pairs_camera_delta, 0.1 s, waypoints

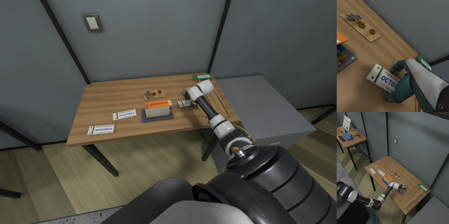R 138 -71 895, -1 64 77, -26 -75 61, 64, tips 15 7 124, 23 86 125, 6 86 125, -10 40 66, -22 39 59. Base. Head -34 49. Camera 662, 1 -64 -77

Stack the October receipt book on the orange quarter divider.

position x=+0 y=+6 z=+8 rotation rx=-0.2 ry=+0.1 rz=-0.1 grip=-9 thumb thumb_x=+0 thumb_y=+5 thumb_z=+0 index index_x=+0 index_y=-5 index_z=+0 middle middle_x=+0 middle_y=-5 middle_z=+0 ring ring_x=+0 ring_y=+0 ring_z=+1 little little_x=+0 little_y=+0 little_z=+0 | base forward=+0 left=+0 turn_left=+0.0 | head pan=+0.1 tilt=+0.0
